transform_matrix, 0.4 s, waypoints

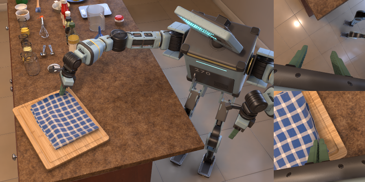R 639 -644 48, 27 -24 -93, -68 -73 0, 3. L 539 232 141, 0 -20 -98, -100 1 -1, 60. Camera 1617 272 1273, -66 -32 -68, -47 88 3
right matrix: 0.684 -0.680 0.265 0.639 -0.634 -0.734 -0.245 -0.644 0.361 -0.001 -0.933 0.048; gripper: 0.003
left matrix: -0.010 -1.000 0.004 0.539 -0.979 0.009 -0.204 0.232 0.204 -0.006 -0.979 0.141; gripper: 0.060

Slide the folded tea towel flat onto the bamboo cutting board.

right matrix: 0.686 -0.678 0.264 0.640 -0.632 -0.735 -0.246 -0.643 0.361 0.002 -0.932 0.045; gripper: 0.000
left gripper: 0.059
